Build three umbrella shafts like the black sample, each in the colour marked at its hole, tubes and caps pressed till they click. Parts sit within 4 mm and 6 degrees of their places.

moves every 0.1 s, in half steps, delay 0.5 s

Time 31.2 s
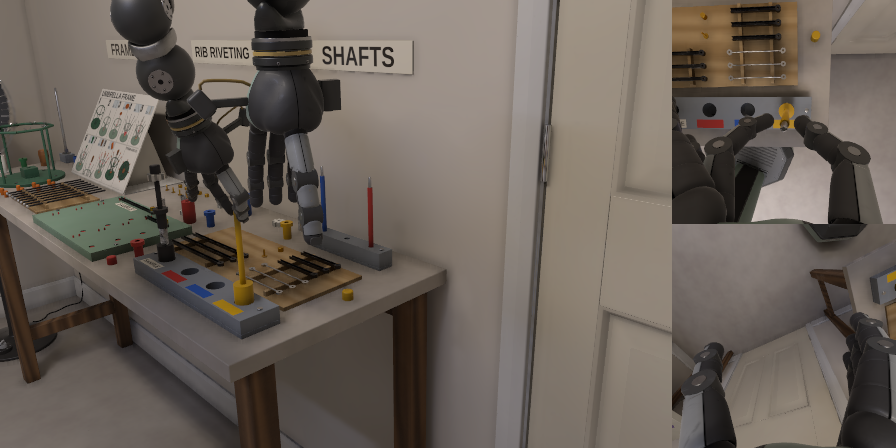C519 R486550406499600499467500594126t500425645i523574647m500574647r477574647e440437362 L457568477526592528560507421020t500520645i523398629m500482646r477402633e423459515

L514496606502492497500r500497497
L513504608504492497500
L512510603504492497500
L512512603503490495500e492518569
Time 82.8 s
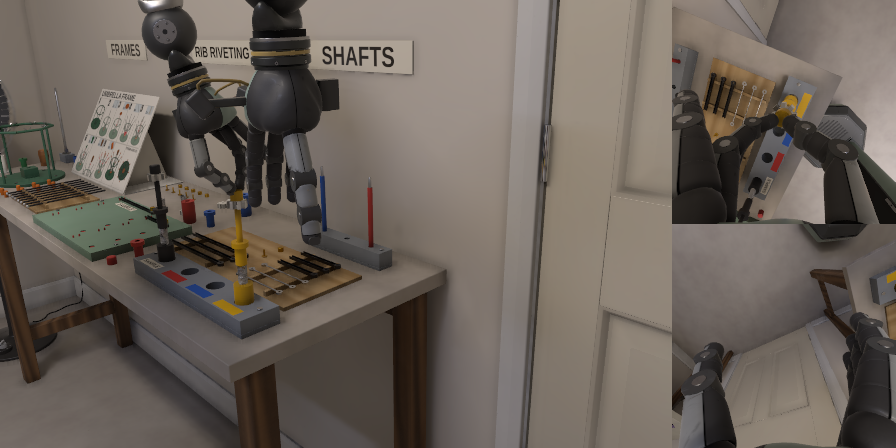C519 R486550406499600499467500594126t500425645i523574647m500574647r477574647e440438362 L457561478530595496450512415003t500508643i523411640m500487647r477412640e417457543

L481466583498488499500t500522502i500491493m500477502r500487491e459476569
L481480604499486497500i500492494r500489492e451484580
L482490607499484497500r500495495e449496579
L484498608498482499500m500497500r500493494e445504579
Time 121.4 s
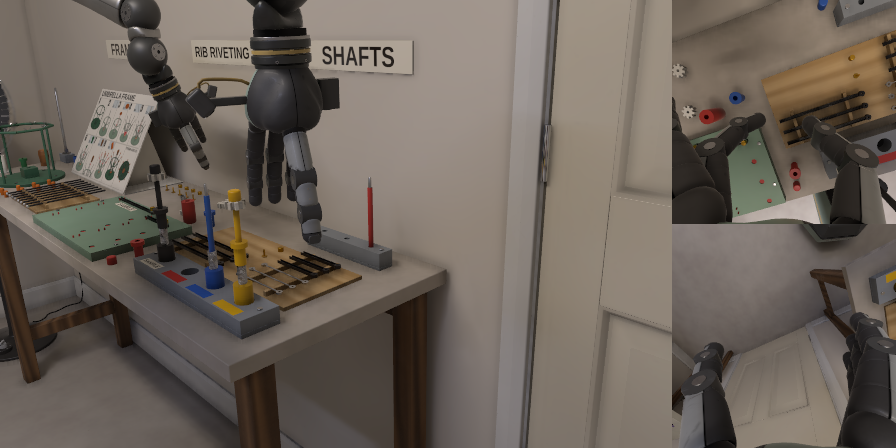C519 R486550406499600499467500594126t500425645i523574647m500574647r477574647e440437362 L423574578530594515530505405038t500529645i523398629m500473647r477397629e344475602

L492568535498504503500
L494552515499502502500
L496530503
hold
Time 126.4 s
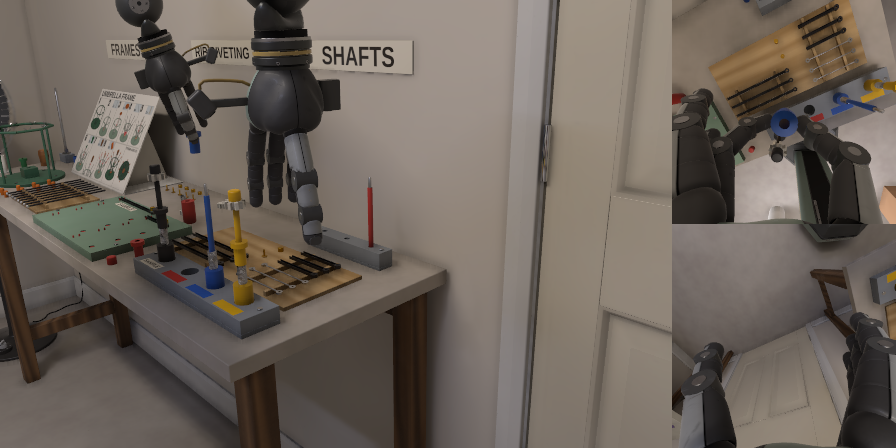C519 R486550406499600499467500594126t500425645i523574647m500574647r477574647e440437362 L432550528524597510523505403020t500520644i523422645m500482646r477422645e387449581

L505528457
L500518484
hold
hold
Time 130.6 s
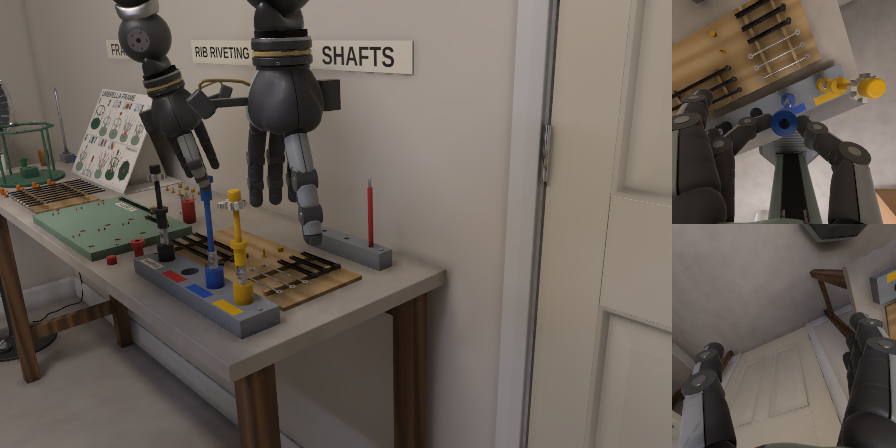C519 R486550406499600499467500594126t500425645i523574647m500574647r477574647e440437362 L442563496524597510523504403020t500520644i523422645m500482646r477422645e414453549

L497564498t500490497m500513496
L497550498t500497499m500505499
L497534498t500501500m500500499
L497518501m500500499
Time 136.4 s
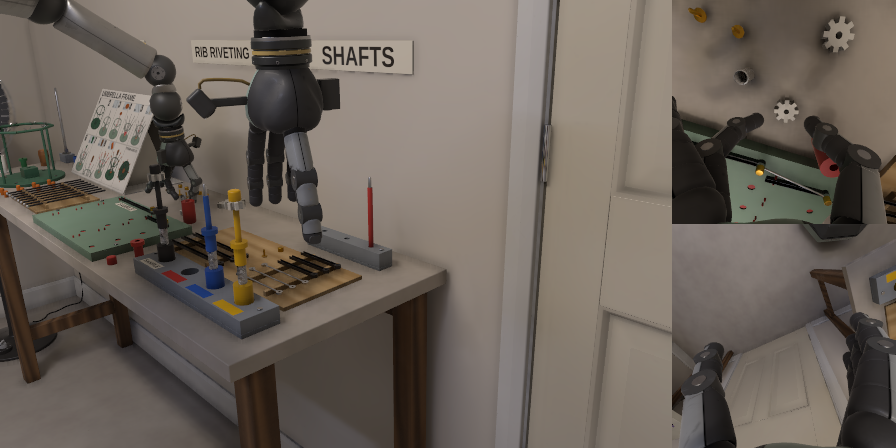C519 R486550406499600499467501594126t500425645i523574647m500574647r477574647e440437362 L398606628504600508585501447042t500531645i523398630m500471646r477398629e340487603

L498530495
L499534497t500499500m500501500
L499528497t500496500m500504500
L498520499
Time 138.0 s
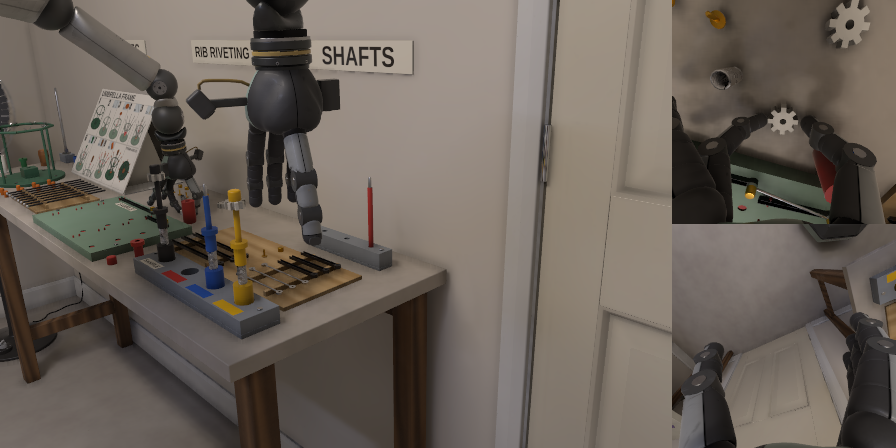C519 R486550406499600499467500594126t500425645i523574647m500574647r477574647e440437362 L399614626504600508585501447032t500526645i523398630m500476647r477398629e344490602

L517416436t500487496i500506505m500519493r500506505
L520424427i500506505r500506505
L522432419t500488496i500507505r500507505
L523440414r500507505
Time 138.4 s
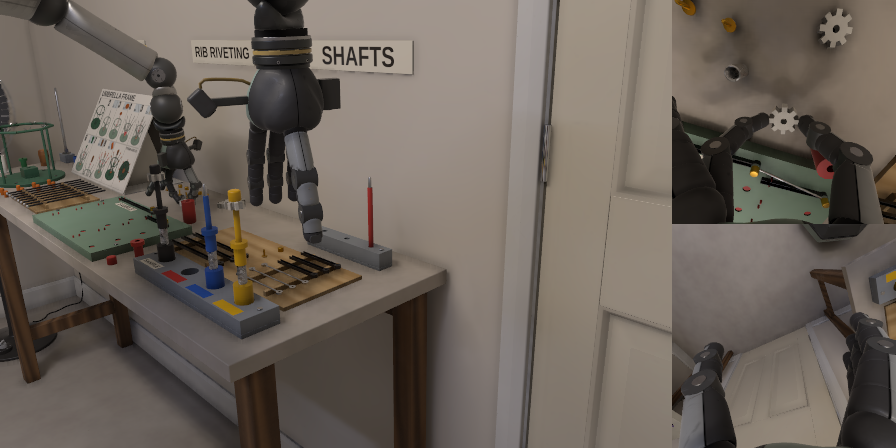C519 R486550406499600499467501594126t500425645i523574647m500574647r477574647e440437362 L399604624504600508585501447027t500524645i523399630m500478647r477399631e337485603

L525444411
L526448409i500505503r500506503
Re503500504 L526452404e553478500
L527456403i500505503r500503502e558474498
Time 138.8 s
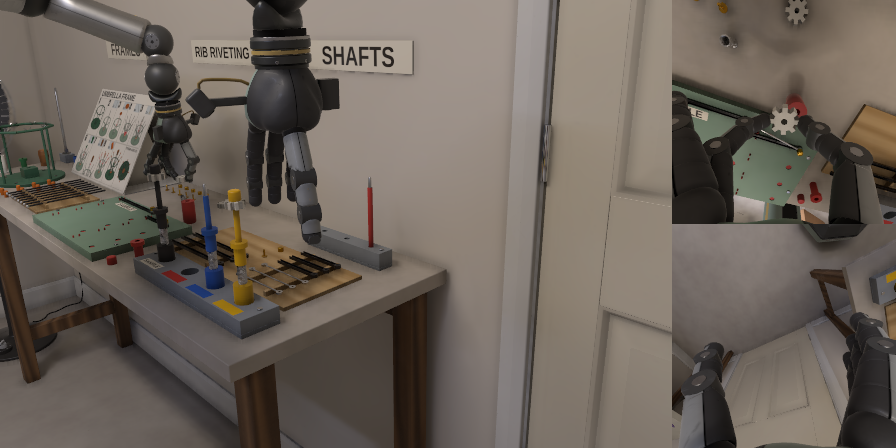C519 R486550406499600499467501594126t500425645i523574647m500574647r477574647e440437362 L403586610504600508585501447026t500523645i523406636m500479646r477406636e333482603

L526460404i500504502r500505503e571464492
L528462401e578452488
L528464401i500502501r500502501e587444480
L525468402i500503501e589446472
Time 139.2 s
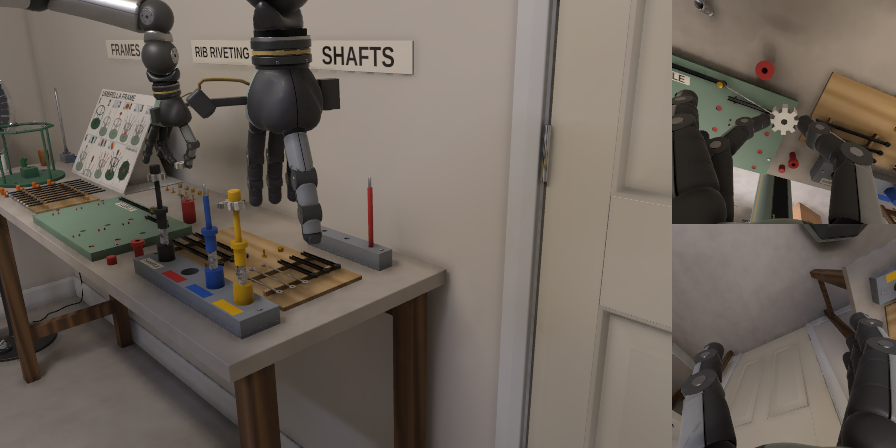C519 R486550406499600499467501594126t500425645i523574647m500574647r477574647e440437362 L408574591504600509585501447026t500523645i523412640m500479646r477414641e340478603

L526470400r500500499e590452466
L526472400e591448457
L528474401i500503501r500502501e591452448
L527476398r500503502e591464443
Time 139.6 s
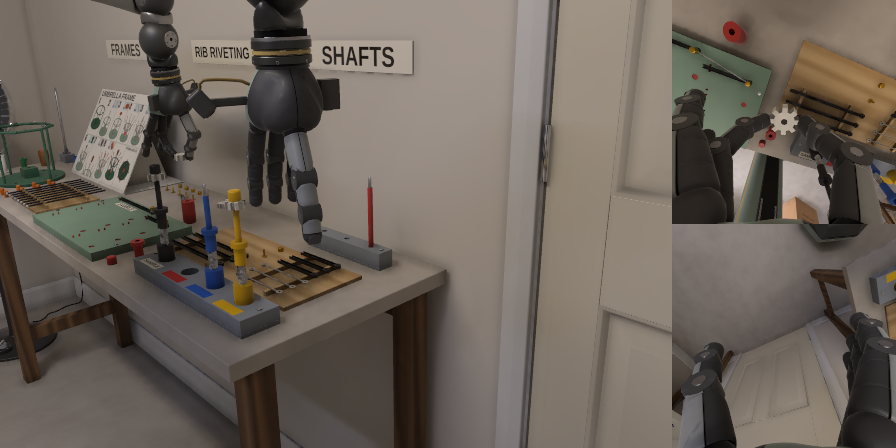C519 R486550406499600499467501594126t500425645i523574647m500574647r477574647e440437362 L415566570504600509585501447026t500523645i523417643m500479646r477419644e356469600

L528478396e589464435
L528482401e583460425
L529484399e579466420
L526486400r500499499e571484423
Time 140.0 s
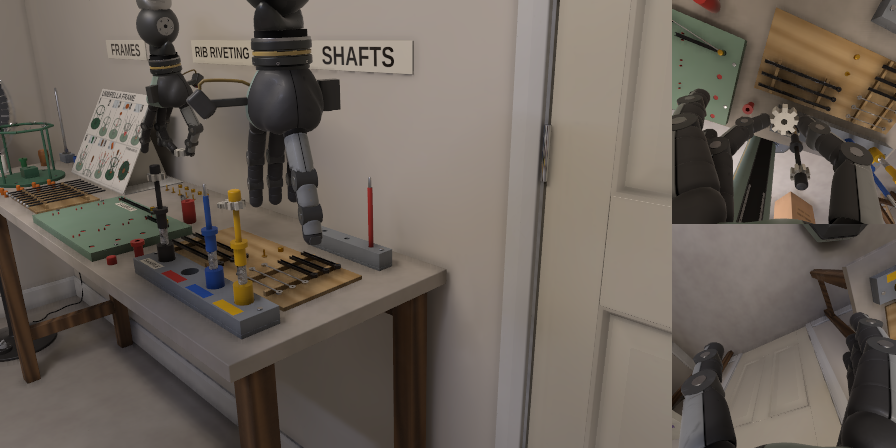C519 R486550406499600499467501594126t500425645i523574647m500574647r477574647e440437362 L420561552504600509585501447026t500523645i523420644m500479646r477419644e371461594

L527490398e569496422
L528496401e565500417
L528504401r500501500
L525514406
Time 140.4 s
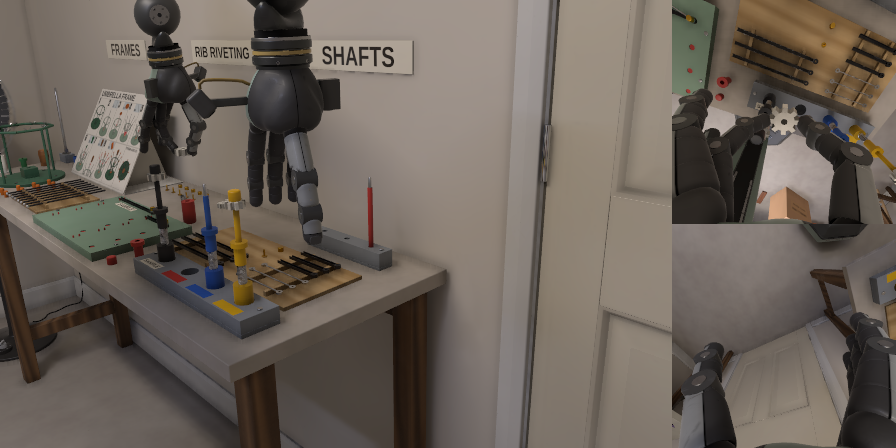C519 R486550406499600499467501594126t500425645i523574647m500574647r477574647e440437362 L428556527503600509585502447026t500523645i523422645m500479646r477422645e394450575

L516522434
L510526462
L502518485
L498506499
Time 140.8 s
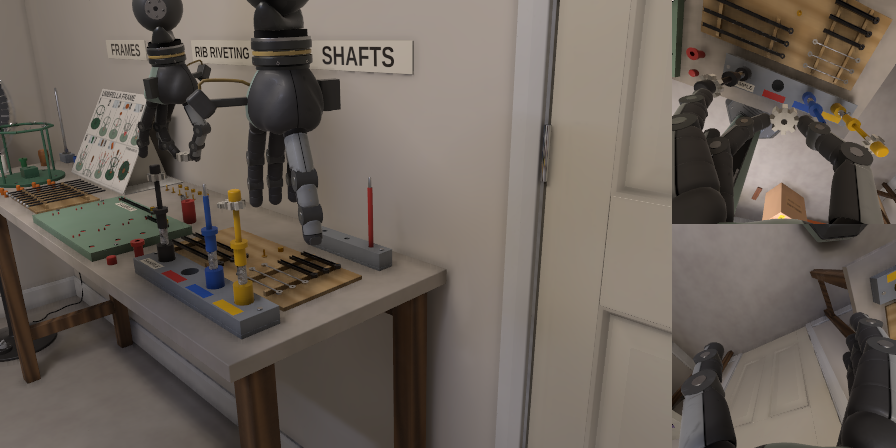C519 R486550406499600499467500594126t500425645i523574647m500574647r477574647e440437362 L434554505503600509585502447026t500523645i523422645m500479646r477421645e408449557

L496500503
hold
hold
hold
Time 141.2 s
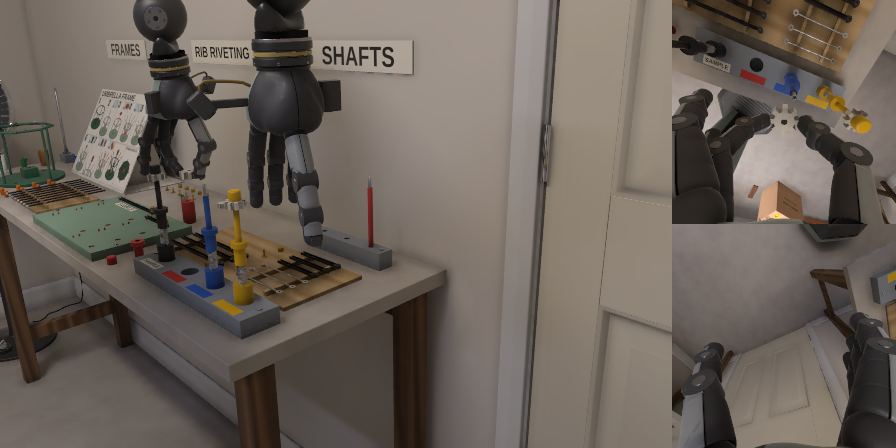C519 R486551406499600499467500594126t500425645i523574647m500574647r477574647e440437362 L438559491503600509585502447026t500523645i523422645m500479646r477422645e415453547

L496498503
L495500504
L495500504
hold
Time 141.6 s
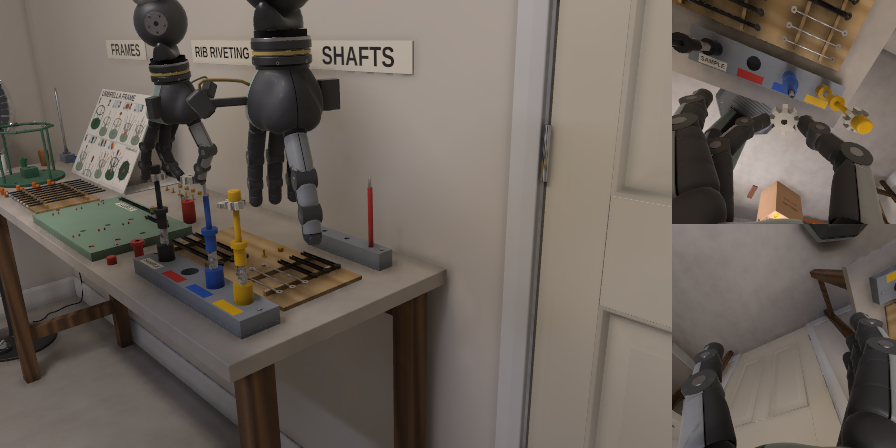C519 R486550406499600499466500594126t500425645i523574647m500574647r477574647e440437362 L438560491504600508585501447026t500523645i523422645m500479646r477422645e415453547

hold
hold
L499498502
L502498505
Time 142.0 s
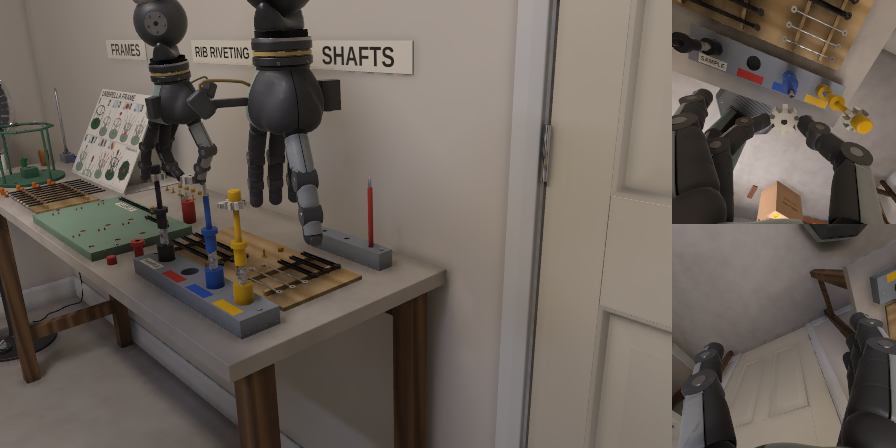C519 R486550406499600499467500594126t500425645i523574647m500574647r477574647e440437362 L438560491504600508585501447026t500523645i523422645m500479646r477422645e415453548

L504498509
L507498508
L507500508
L507500508
L507500508
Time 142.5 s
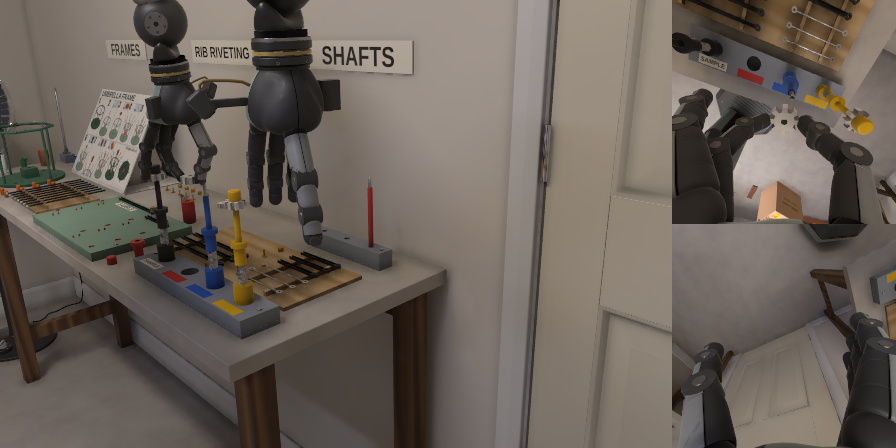C519 R486550406499600499467500594126t500425645i523574647m500574647r477574647e440437362 L438560492504600508585501447026t500523645i523422645m500479646r477422645e414453548

L505498507
L505500507
L503502506
L503506504
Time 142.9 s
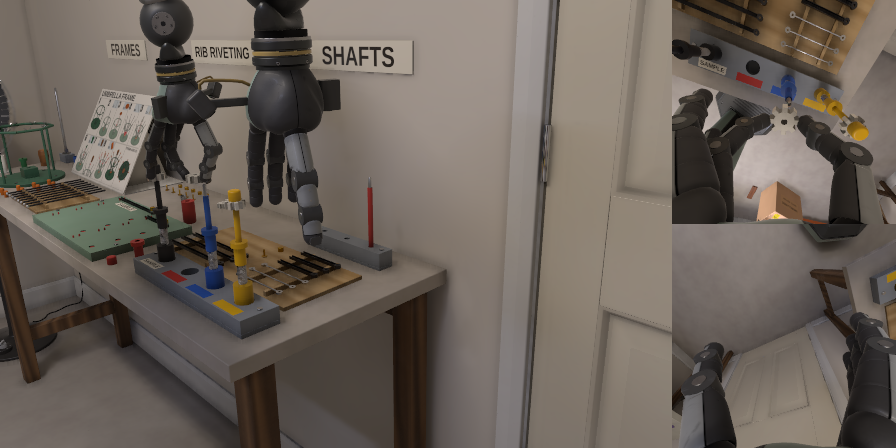C519 R486550406499600499467500594126t500425645i523574647m500574647r477574647e440437362 L440560493504600508585501447026t500523645i523422645m500479646r477422645e414453549

L501508503
L499508502
L497508501
L497510501
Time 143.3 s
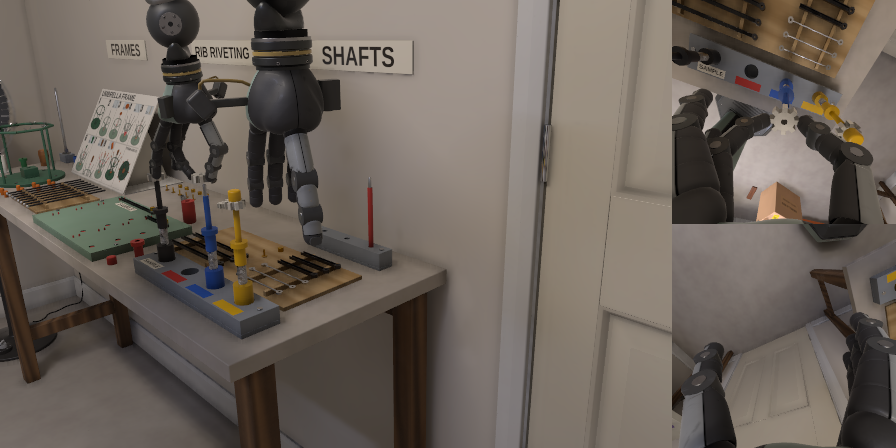C519 R486550406499600499467500594126t500425645i523574647m500574647r477574647e440437362 L442560495504600508585501447026t500523645i523422645m500479646r477422645e414454549

L496510503
L496510503
L497510501
L496510500
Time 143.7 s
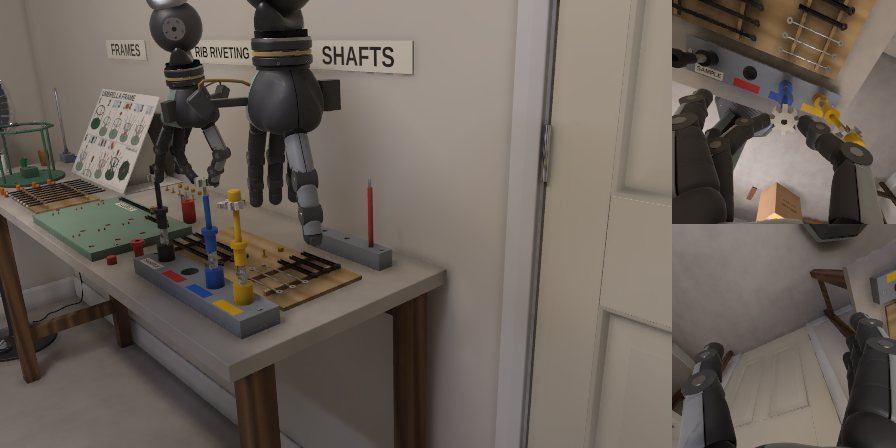C519 R486550406499600499467500594126t500425645i523574647m500574647r477574647e440437362 L442562495504600508585501447026t500523645i523422645m500479646r477422645e415455549

L497508501
L497506501
hold
hold
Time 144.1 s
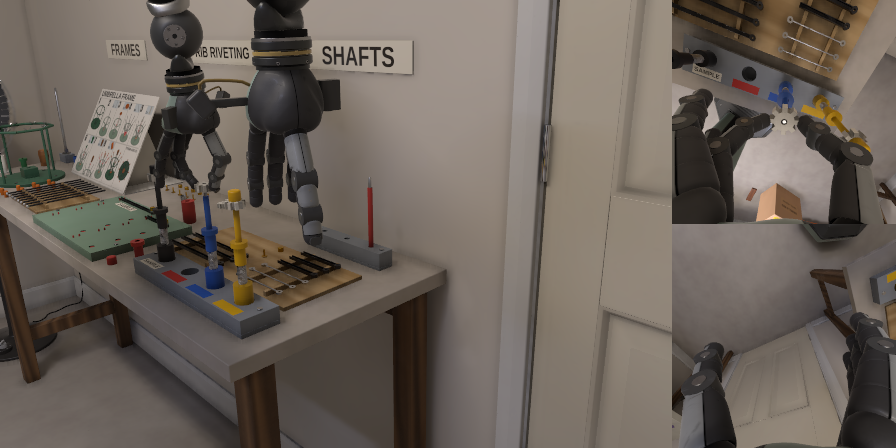C519 R486550406499600499467500594126t500425645i523574647m500574647r477574647e440437362 L442565495504600508585501447026t500523645i523422645m500479646r477422645e415456549

hold
Lt500494498m500510497
Lt500499500m500501500
Lt500501500m500499500
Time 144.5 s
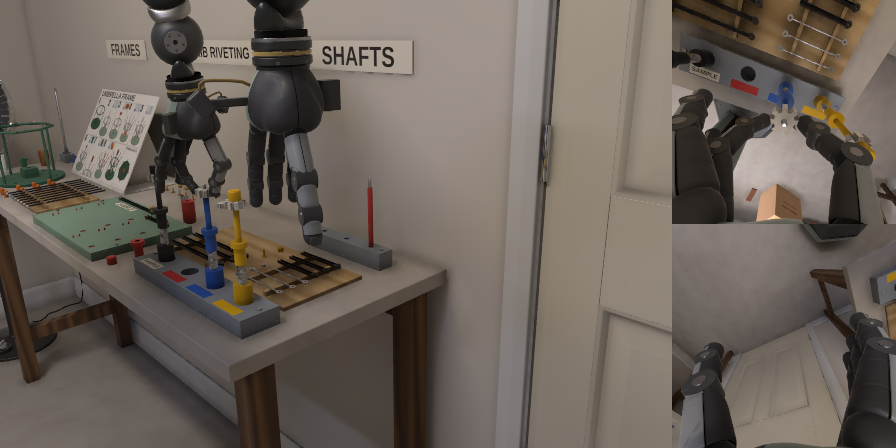C519 R486550406499600499467500594126t500425645i523574647m500574647r477574647e440437362 L442567495504600508585501447026t500523645i523422645m500479646r477422645e416458549

hold
Lt500501500m500500499
Lt500501500m500499500
L497500501t500505500i500498499m500496500r500498499
Lt500506500i500488494m500495500r500488494
Lt500505500i500483491m500496500r500486492
Lt500502500i500484490m500498500r500486492
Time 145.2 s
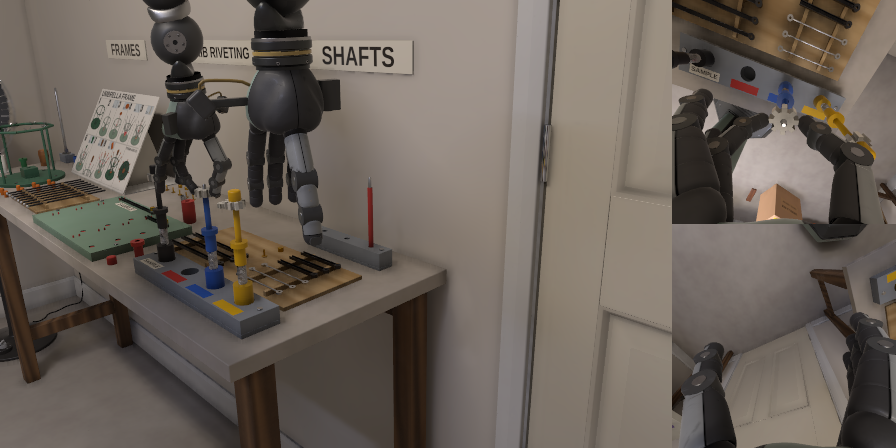C519 R486550406499600499467500594126t500425645i523574647m500574647r477574647e440437362 L442567495504600508585501447030t500524645i523422645m500477647r477422645e416458549

Li500488491r500487491
Li500492493r500490493
Li500491492r500492493
Lr500495496
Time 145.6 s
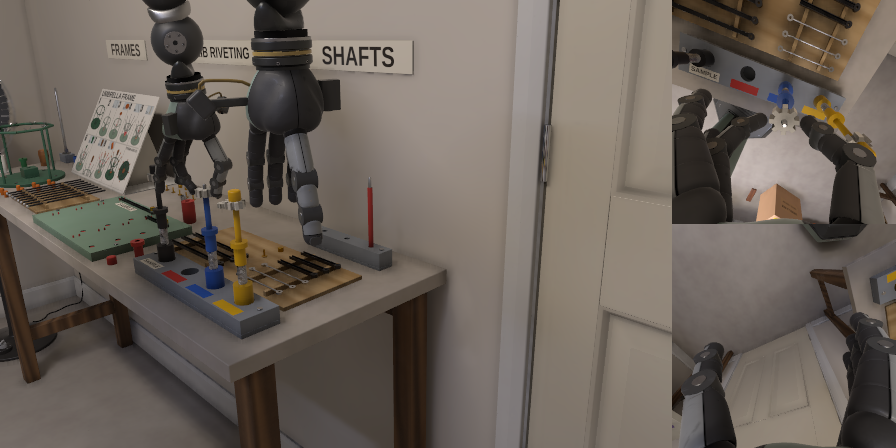C519 R486550406499600499467500594126t500425645i523574647m500574647r477574647e440437362 L442567495504600508585501447038t500529645i523416642m500473647r477416642e416458549

hold
Li500496496
L496488503i500496496
L496470503
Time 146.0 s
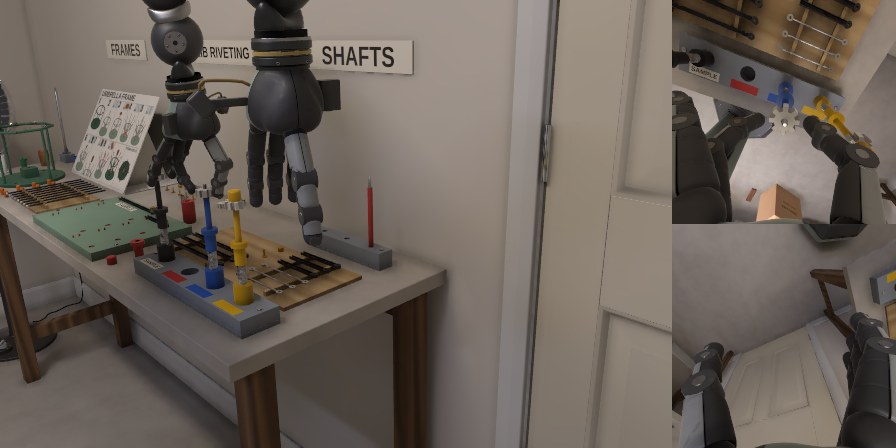C519 R486550406499600499467500594126t500425645i523574647m500574647r477574647e440437362 L442567495504600508585501447040t500530645i523405635m500472647r477403634e416458549

L501458507t500496500i500497497m500503500
L507458520502500501500t500498500m500502500e487470507
L520472546505500498500t500494498i500498498m500508498r500501501e484474512
L535486572508498498500t500497500i500497497m500502500r500500499
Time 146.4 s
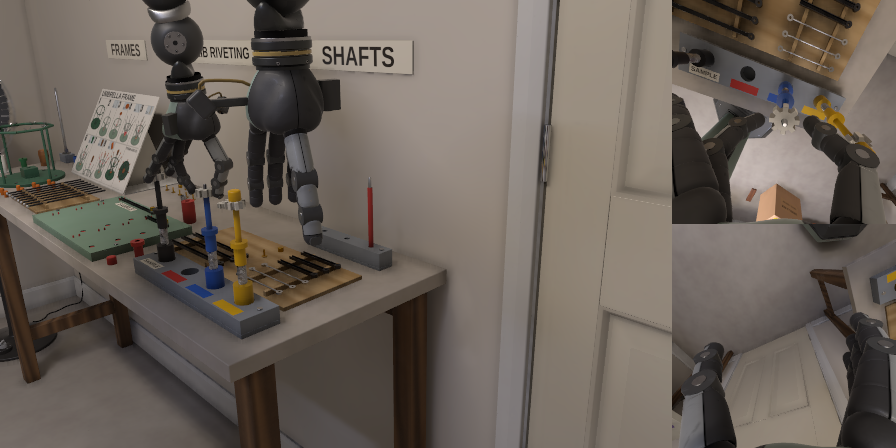C519 R486550406499600499467500594126t500425645i523574647m500574647r477574647e440437362 L442567495504600508585501447040t500530645i523400632m500472647r477397629e415458549

L543498588509496496500t500497500m500502500
L545508592510496494500t500494499i500498498m500507499r500501501
L546516590513496493500t500499500i500496496m500500501r500498498
L544520589513496493500i500498498
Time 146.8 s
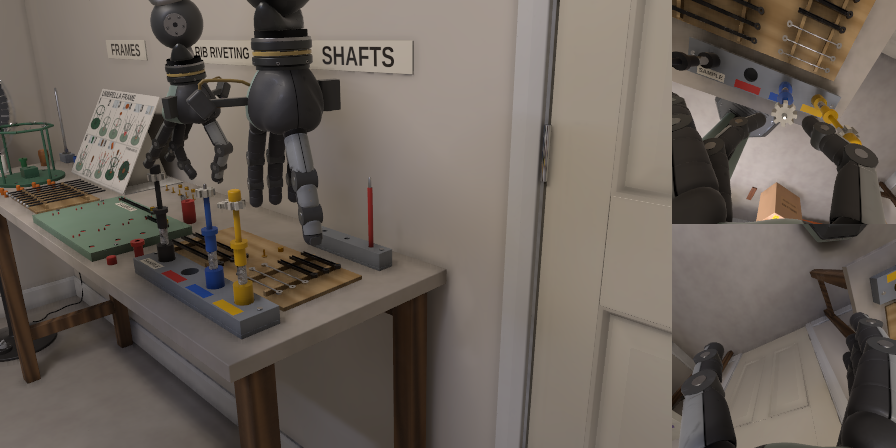C519 R486550406499600499467500594126t500425645i523574647m500574647r477574647e440437362 L444559498504599509585502447036t500528645i523401632m500474646r477398629e412452551

L544526589513496493500m500497501r500496497
L544530589516496493500
L543532588516496493500i500498498
L542536585514496492500i500497497
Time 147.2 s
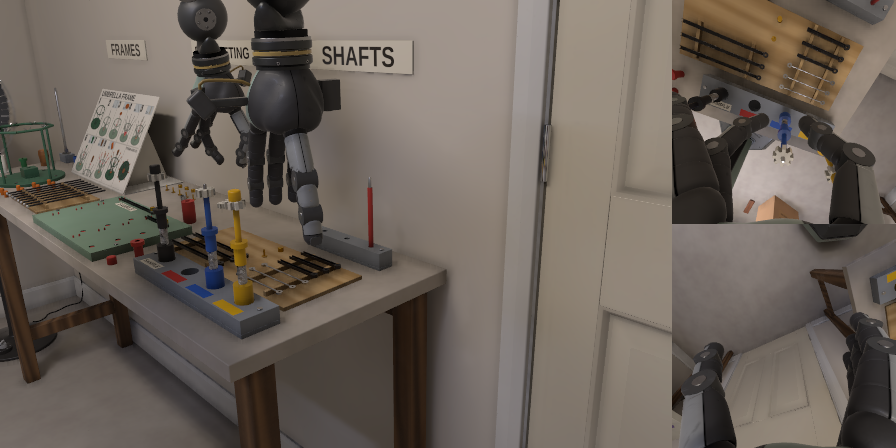C519 R486550406499600499467500594126t500425645i523574647m500574647r477574647e440437362 L452559514506599515586503449029t500524645i523402633m500478646r477401632e410451556

L543540583514496492500e511546504
L542544581514496492500e514558503
L540550580514496492500i500495496e510566506
L538554576514496492500e512578502
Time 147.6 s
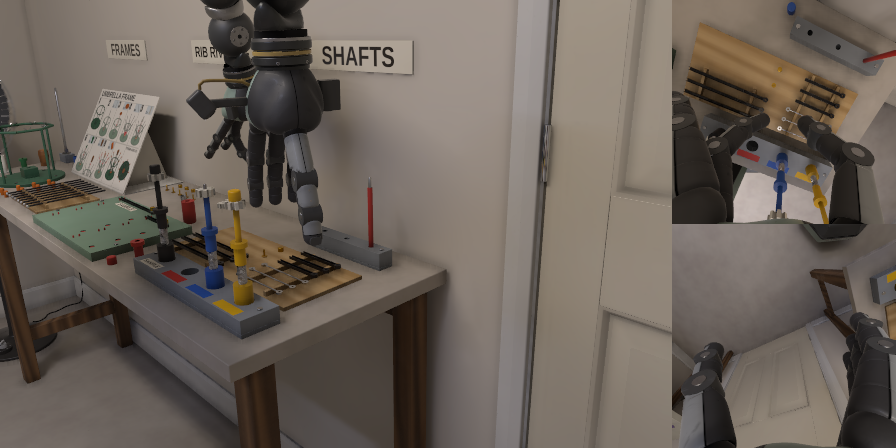C519 R486550406499600499467500594126t500425645i523574647m500574647r477574647e440437362 L464565536510596527588504452028t500524645i523404635m500477647r477398630e410457558

L534562574513496493500e510582499
Re504502505 L533568569513496493500i500496496e510584490
L530578558513496493500i500496497e509588480
L525584546510498494500e508596473
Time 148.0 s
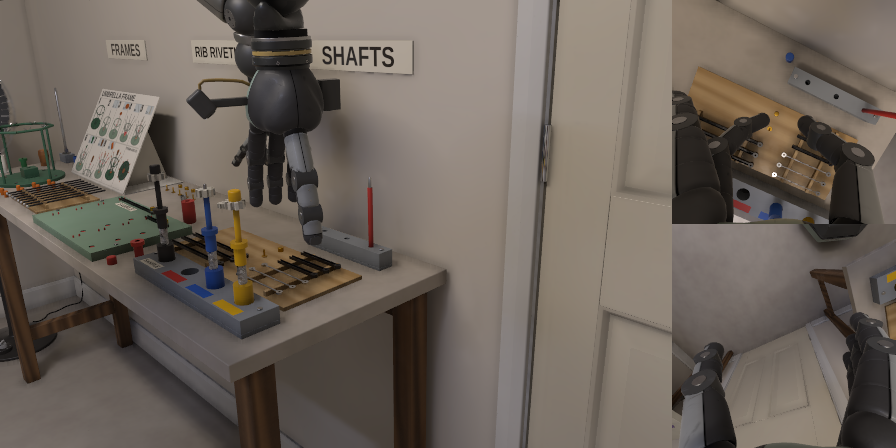C519 R486550406499600499467500594126t500425645i523574647m500574647r477574647e440437362 L473574552513592536589504455029t500524645i523405636m500477647r477397629e412464559

L516580529507498495500e502586471
L506562515506498494500
L501538503505500496500
L497518501
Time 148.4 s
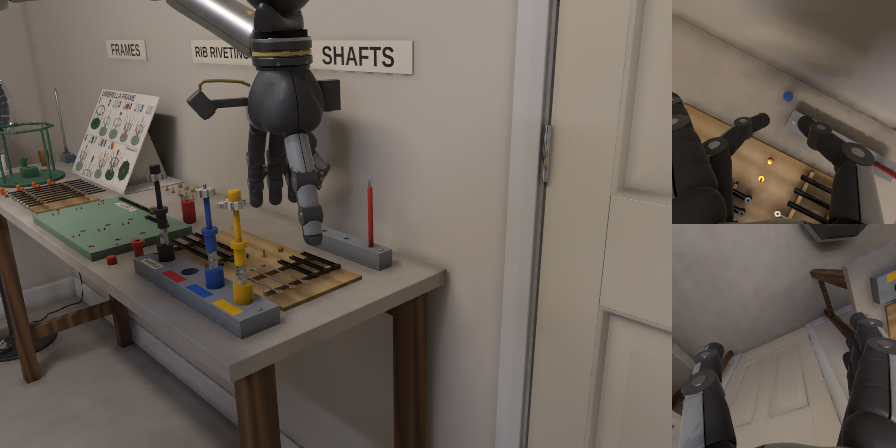C519 R486550406499600499467500594126t500425645i523574647m500574647r477574647e440437362 L481587568516588545591505458029t500524645i523400632m500477647r477397629e414481560

hold
hold
hold
L497510498
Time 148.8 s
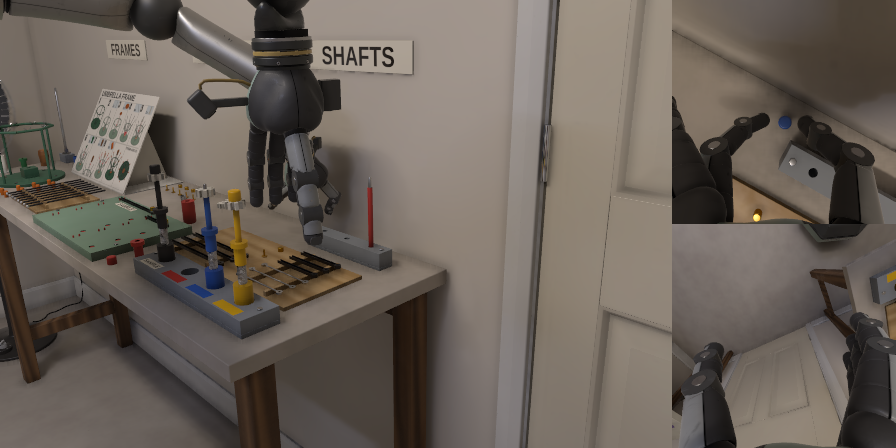C519 R486550406499600499467500594126t500425645i523574647m500574647r477574647e440437362 L485605576518584551592505460029t500524645i523398629m500477647r477397629e415499553

L497522496
L497532496
L496536500t500499500m500502500
L496530500t500496500m500505500
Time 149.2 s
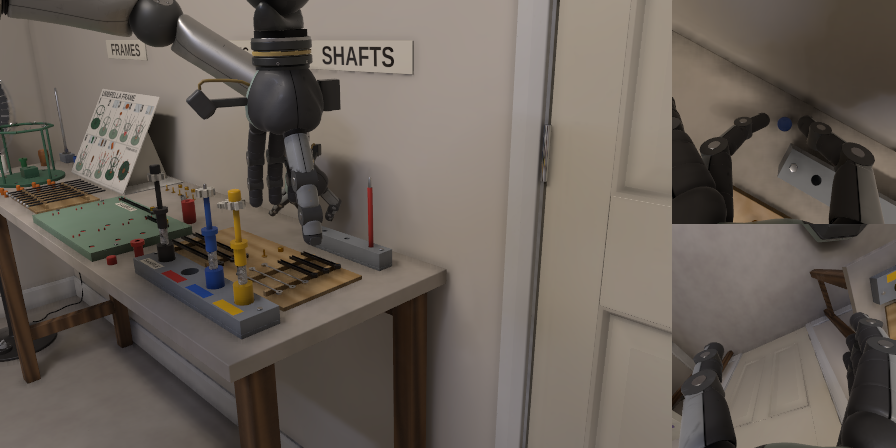C519 R486550406499600499467500594126t500425645i523574647m500574647r477574647e440437362 L485606576518584552592505460029t500524645i523397629m500477647r477397629e415499553

L496522500m500505500
Lt500496500m500505500
Lt500496501m500505500
L495506502m500505500
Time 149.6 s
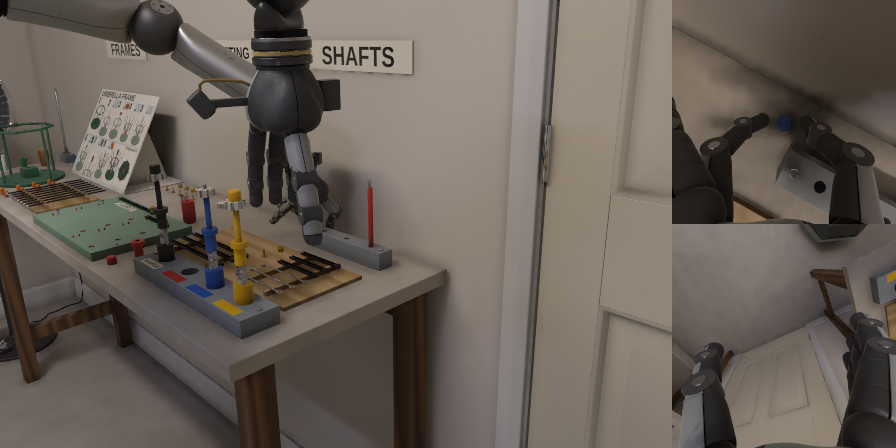C519 R486550406499600499467500594126t500425645i523574647m500574647r477574647e440437362 L485613575518584552592505460028t500524645i523397629m500477647r477397629e415505549

Lt500496500m500505500
Lt500499500m500502499
L492502502t500495498i500502502m500509496r500503502
L492486502t500491496i500506505m500515493r500506505e493498512
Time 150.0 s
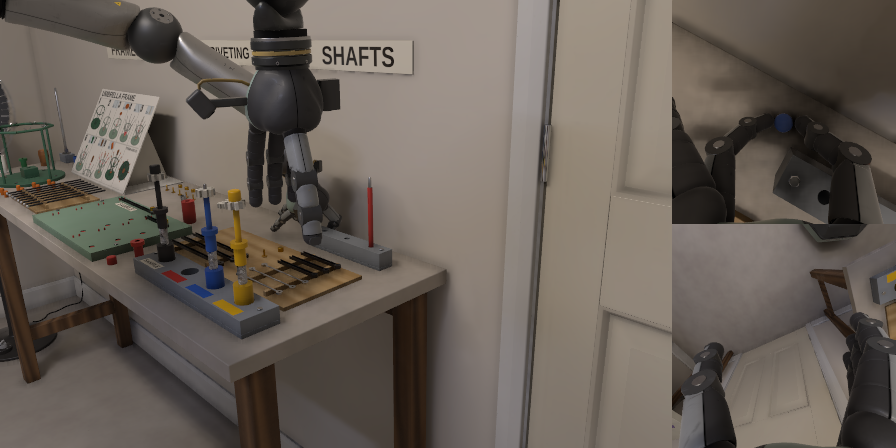C519 R486550406499600499467500594126t500425645i523574647m500574647r477574647e440437362 L486615575519584552592504460020t500521645i523397629m500482647r477397629e415507548

L491460500499502502500t500488495m500517492r500506505
L489426491499506502500t500490496i500506505m500514494r500506505
L484404475500510500500t500494498i500506505m500508497r500506505
L476400461500512500500t500495499i500506505m500508498r500507505
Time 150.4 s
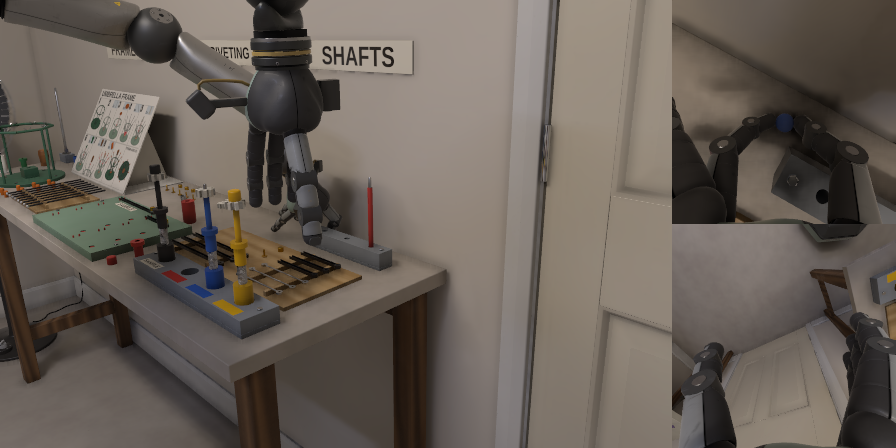C519 R486550406499600499467500594126t500425645i523574647m500574647r477574647e440437362 L486615575519584552592504460017t500519645i523397629m500485647r477397629e415507548

L470406451500512500500t500494498i500507505m500510497r500507504
L467416440500514500500t500493498m500512496r500507504e495436518
L464424434501514503500t500491497m500514495r500507504e502440505
L460428427501516503500t500490497i500502501m500515494r500507504e499446497
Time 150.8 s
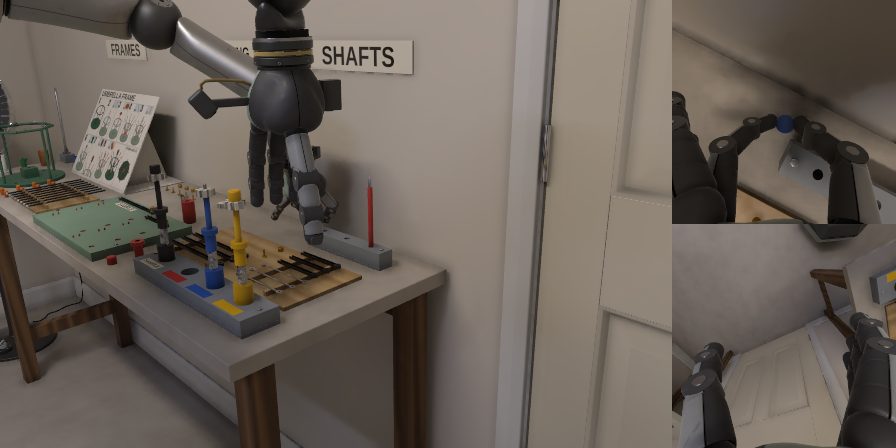C519 R486550406499600499466500594126t500425645i523574647m500574647r477574647e440437362 L485604574520584550590504457014t500518644i523403634m500486646r477404635e413500555

L459436422500516500500t500489496i500503502m500516493r500507504e505434487
L454440417500516500500i500503502r500507503e510426474
L453444416499516502500i500503502e514420458
L453454416499516502500i500501500e514420446
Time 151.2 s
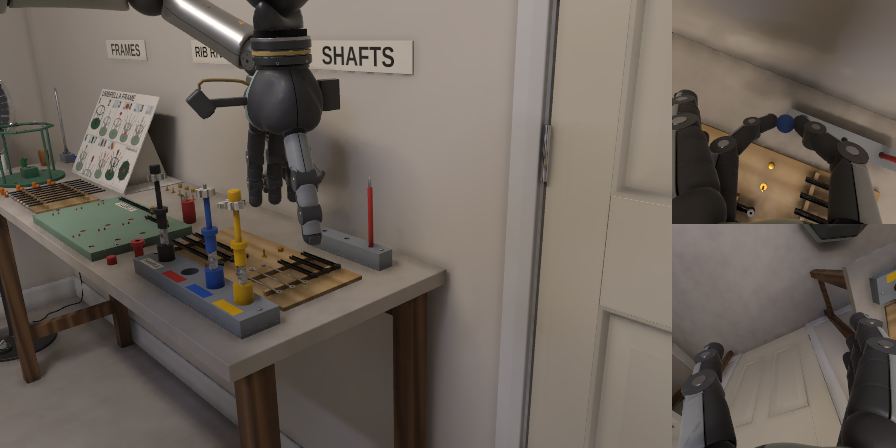C519 R486550406499600499467500594126t500425645i523574647m500574647r477574647e440437362 L478583560526584548585504447014t500518645i523411640m500486646r477413640e411482564

L453454412500516500500e514432442
L451460411502516501500e514438434
L450464408499516502500i500503502e511436423
L451468411499514502500i500505502e508444420
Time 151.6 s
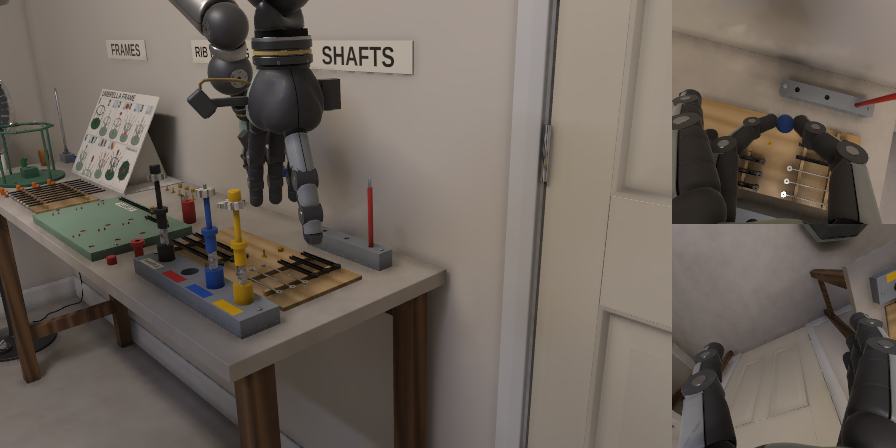C519 R486550406499600499467500594126t500425645i523574647m500574647r477574647e440437362 L470571545531584545578504438014t500518645i523414642m500486646r477421644e411470562

L450474408499514502500t500493497m500511495r500500501e507452414
L450482408500514500500t500496499i500502501m500507498e506462412
L452492414500512500500i500501500r500498499e507482417
L464506437499508502500i500499500r500498499
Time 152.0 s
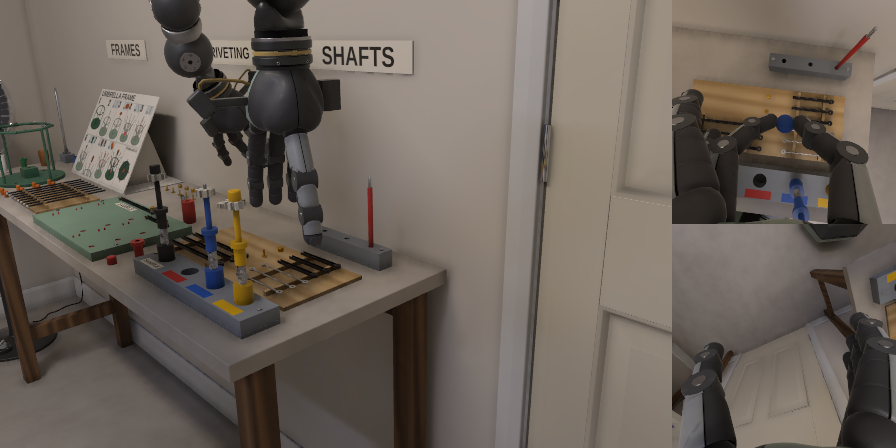C519 R486550406499600499467500594126t500425645i523574647m500574647r477574647e440437362 L459561523537584540569504428014t500518645i523415642m500486646r477422645e415451545

L478518461499504502500r500497498
L488514484500502500500
L495504497
hold
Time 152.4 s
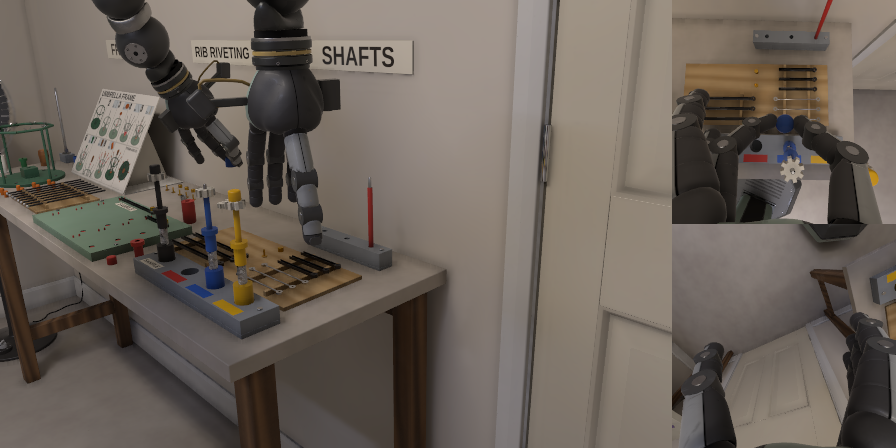C519 R486550406499600499467500594126t500425645i523574647m500574647r477574647e440437362 L449557503541584536561504421015t500519645i523419644m500486647r477422645e416442526

Lt500495498i500499499m500507497r500499500
hold
L494498499
L490500497
